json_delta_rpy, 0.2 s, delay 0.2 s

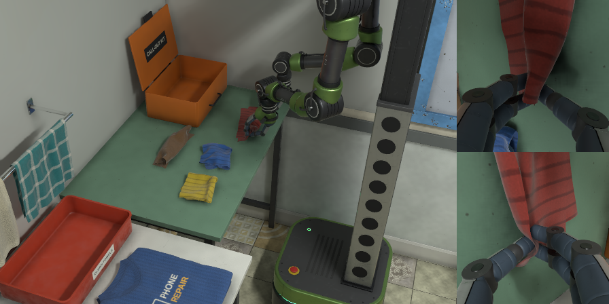R 417 -209 33, 55 0 -84, 84 0 55, 0, tips 0 -6 146, 12 5 147, -12 6 148. L 417 -6 33, 54 0 -84, -84 -1 -54, 0, tips 0 9 146, 12 -7 147, -12 -5 147. Base. Camera -161 1843 1401, 27 -75 -60, -94 -35 1

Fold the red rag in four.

{"left": {"position": {"x": -0.6, "y": 0.6, "z": 0.0}}}
